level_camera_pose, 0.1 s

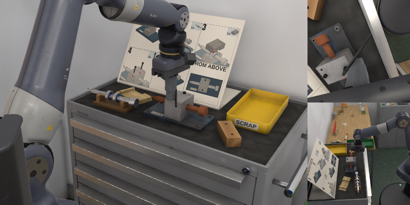R 55 426 980, 1 100 3, -67 3 -74, 0. Base. Camera 526, 1 42 91, 100 -2 0
R514607495501600503433503426000 B500500500

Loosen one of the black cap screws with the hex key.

R522606496501600502431503428000
